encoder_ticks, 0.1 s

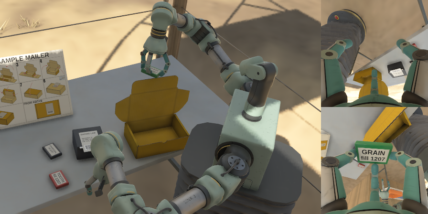R joints 110 43 -71 100 -116 137 52, 445 -191 345, 2 19 -98, -80 59 10, 53, tips 0 -51 146, 36 25 146, -7 5 139. L joints 100 66 -88 117 -110 109 52, 411 296 179, 0 -19 -98, 82 56 -11, 112, tips 0 64 147, 55 -32 147, -55 -32 147. Torso joints 309. Base. Camera 90 1190 1291, 16 -77 -62, -95 -30 12
3295,2532,1236,3184,725,3605,2637,53,0,-51,146,36,25,146,-7,5,139,3191,2797,1051,3379,802,3292,2641,112,0,64,147,55,-32,147,-55,-32,147,309,0,0,2048

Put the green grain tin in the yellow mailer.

3296,2531,1235,3184,724,3605,2637,38,0,-18,139,8,-13,128,0,2,135,3190,2798,1051,3379,802,3291,2640,112,0,64,147,56,-32,147,-56,-32,147,309,-1,7,2030
